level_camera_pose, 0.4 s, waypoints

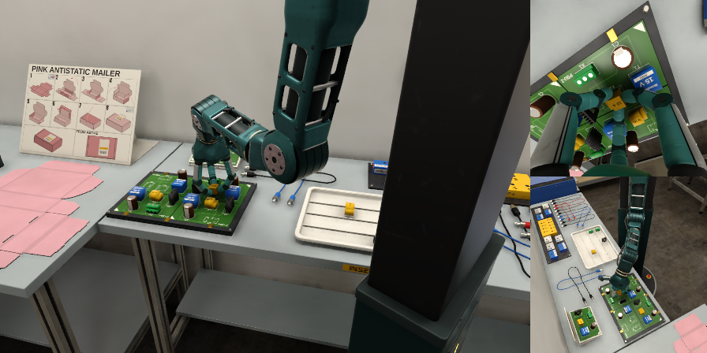R -134 497 832, 2 100 3, 27 2 -96, 19, tips 0 -19 151, 12 7 148, -17 10 151. Base. Camera 534, 0 49 87, 100 1 0
R466624458502600503527502404019t500500500i500500500m500500500 B500500500

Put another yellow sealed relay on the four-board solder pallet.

R467626458502600503527502404004t499510495i497497498m509489494
